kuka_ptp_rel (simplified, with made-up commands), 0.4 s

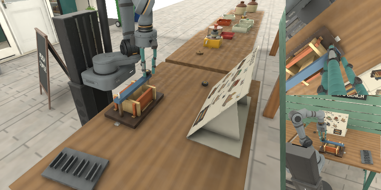R joints -48 81 -14 125 -23 81 117, 330 8 141, 1 0 -100, -11 99 0, 45. Torso joints 674. Base. Camera 745 -683 546, -45 69 -56, 85 52 -4

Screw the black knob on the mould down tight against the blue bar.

PTP_REL {A1 -1.59, A2 1.86, A3 0.81, A4 -0.75, A5 0.10, A6 0.05, A7 -46.11}
